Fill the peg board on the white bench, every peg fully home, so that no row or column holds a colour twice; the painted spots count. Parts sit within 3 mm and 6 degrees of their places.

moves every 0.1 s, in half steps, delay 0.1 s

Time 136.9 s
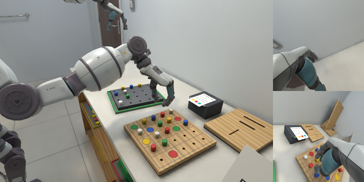C528 R518601415502600500582499443022t521537653i533579654m509579654e402573368 L464545569500600500423500437119t522514652i530370654m506370654e330479574

R406502558499492504500e460528494
R405502556498492502500e458526496
R405504556500492502500e457528501
R406502558500492502500e458526505
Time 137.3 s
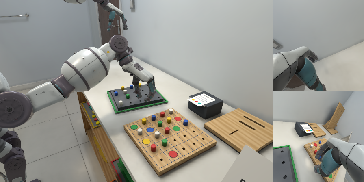C528 R500601427501600500585499448022t521537653i533579654m509579654e393579367 L464545569500600500423500437119t522514652i530370654m506370654e330479574

R405504556501492504500e460526506
R409508555500492502500e461524508
R418514550500492502500
R429526543498492502500
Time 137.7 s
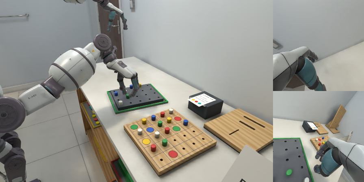C528 R481602437501600501588499453022t521537653i533579654m509579654e385584367 L464545569500600500423500437119t522514652i530370654m506370654e330479574

R449532531498494502500
R469538519500496502500
R486534509
R495524503
